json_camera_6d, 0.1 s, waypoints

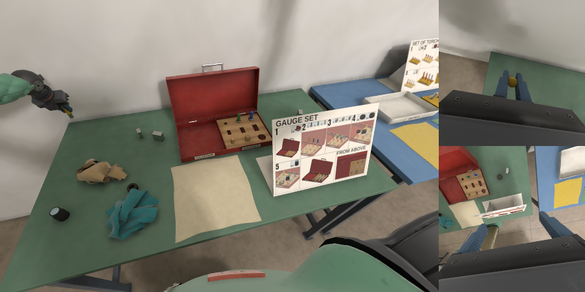R 477 -461 419, 0 66 75, 97 -18 16, 110. L -720 -172 862, -11 28 95, 97 -19 16, 15. Base. Head -14 49. Camera 663, 0 -65 -76
{"right": {"position": [0.477, -0.461, 0.419], "rotation": [-0.246, -0.732, 0.636, 0.969, -0.185, 0.162], "gripper": 0.110}, "left": {"position": [-0.720, -0.172, 0.862], "rotation": [-0.225, -0.941, 0.251, 0.968, -0.188, 0.164], "gripper": 0.015}, "base": [0.000, 0.000, 0.000], "head": [-0.249, 0.849]}

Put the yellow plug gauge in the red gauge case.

{"right": {"position": [0.476, -0.461, 0.419], "rotation": [-0.246, -0.732, 0.635, 0.969, -0.185, 0.162], "gripper": 0.110}, "left": {"position": [-0.655, -0.167, 0.848], "rotation": [-0.220, -0.942, 0.255, 0.970, -0.184, 0.157], "gripper": 0.010}, "base": [0.000, 0.000, 0.001], "head": [-0.250, 0.846]}
